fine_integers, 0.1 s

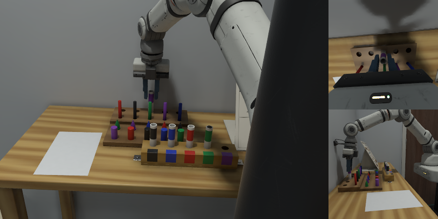R 728 208 86, 11 -1 -99, -6 -100 0, 23. Base. Camera -177 219 463, 90 -6 -43, -4 -100 4
72785,20752,8577,31287,-902,1761,2296,0,0,0

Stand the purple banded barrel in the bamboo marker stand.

72763,20751,8611,31289,-903,1762,0,1,1,0
